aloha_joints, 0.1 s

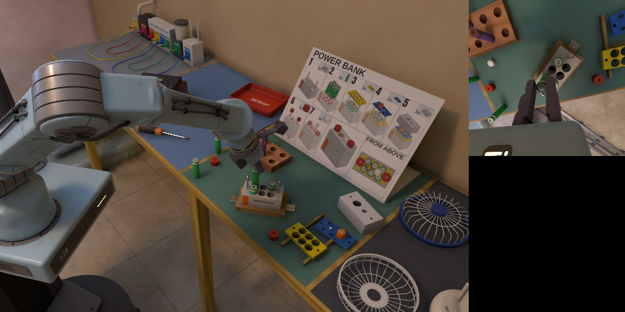R joints 20 49 58 103 -68 37 -172, 604 210 119, 30 32 -90, 73 -68 0, 17. Torso joints 500. Base. Camera 706 -486 725, -18 76 -63, 97 23 0
[0.355, 0.851, 1.013, 1.801, -1.191, 0.648, -2.997, 0.23, 0.500, 0.000, 0.000, 0.000]

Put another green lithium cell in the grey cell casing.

[0.345, 0.861, 0.992, 1.808, -1.206, 0.624, -2.971, 0.19, 0.500, 0.000, 0.000, 0.000]
